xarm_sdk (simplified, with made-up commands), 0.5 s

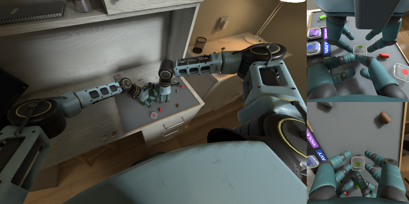R 438 -219 36, 0 0 -100, -97 23 0, 30, tips 19 -23 131, 19 23 131, -19 25 131, -19 -24 131. L 454 -177 29, -17 -72 -67, -97 23 0, 0, tips 1 0 133, 19 -13 105, -19 -13 106, -19 12 106. Base. Head -22 57. Camera 119 -28 563, 50 -20 -84, -37 -93 0
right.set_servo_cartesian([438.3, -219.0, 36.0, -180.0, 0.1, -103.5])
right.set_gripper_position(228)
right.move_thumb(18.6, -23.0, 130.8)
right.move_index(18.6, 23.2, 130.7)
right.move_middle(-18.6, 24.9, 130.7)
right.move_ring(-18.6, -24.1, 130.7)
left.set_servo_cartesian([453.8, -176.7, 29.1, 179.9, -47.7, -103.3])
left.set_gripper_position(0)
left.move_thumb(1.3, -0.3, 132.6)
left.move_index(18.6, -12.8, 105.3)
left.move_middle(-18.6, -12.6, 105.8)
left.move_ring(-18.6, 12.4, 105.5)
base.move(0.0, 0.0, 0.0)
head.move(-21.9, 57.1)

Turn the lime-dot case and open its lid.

right.set_servo_cartesian([437.0, -222.0, 36.7, -180.3, 13.5, -103.5])
right.set_gripper_position(217)
right.move_thumb(18.6, -22.4, 130.9)
right.move_index(18.6, 22.3, 131.5)
right.move_middle(-18.6, 22.8, 131.4)
right.move_ring(-18.6, -22.9, 131.5)
left.set_servo_cartesian([453.5, -178.9, 29.2, 179.9, -47.7, -103.3])
left.move_thumb(1.3, 0.0, 133.2)
left.move_index(18.6, -12.9, 105.7)
left.move_middle(-18.6, -12.8, 106.0)
left.move_ring(-18.6, 12.7, 106.3)
base.move(0.1, 0.0, 0.0)
